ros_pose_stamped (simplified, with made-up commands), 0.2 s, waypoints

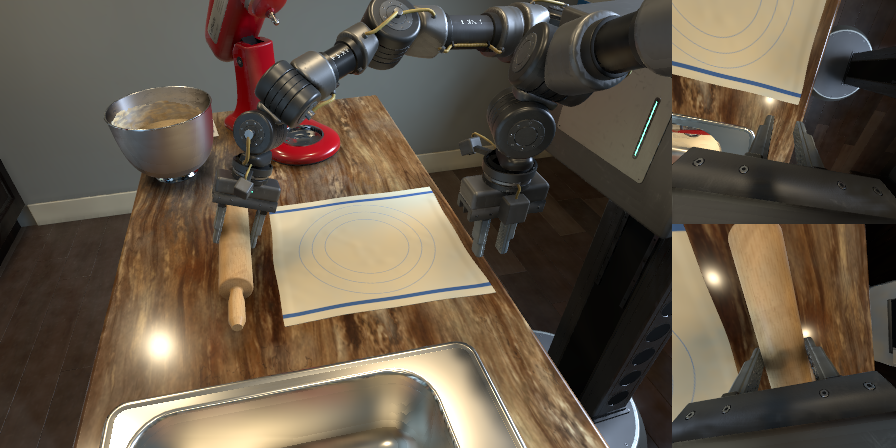R 780 -111 46, 37 14 -92, 93 -8 36, 55. L 400 116 113, 0 -1 -100, -100 9 0, 28. Base. Camera 764 584 596, -19 -76 -62, -96 27 -3
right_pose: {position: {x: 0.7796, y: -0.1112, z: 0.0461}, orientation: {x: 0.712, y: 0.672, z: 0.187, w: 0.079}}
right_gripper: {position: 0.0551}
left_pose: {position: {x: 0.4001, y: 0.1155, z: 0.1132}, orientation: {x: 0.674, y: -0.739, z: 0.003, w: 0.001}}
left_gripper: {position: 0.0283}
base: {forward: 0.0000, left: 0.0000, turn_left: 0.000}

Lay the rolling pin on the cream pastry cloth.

right_pose: {position: {x: 0.6806, y: -0.0937, z: 0.0661}, orientation: {x: 0.721, y: 0.677, z: 0.147, w: 0.031}}
right_gripper: {position: 0.0454}
left_pose: {position: {x: 0.3988, y: 0.1148, z: 0.1132}, orientation: {x: 0.676, y: -0.737, z: 0.000, w: -0.002}}
base: {forward: 0.0002, left: 0.0000, turn_left: 0.000}
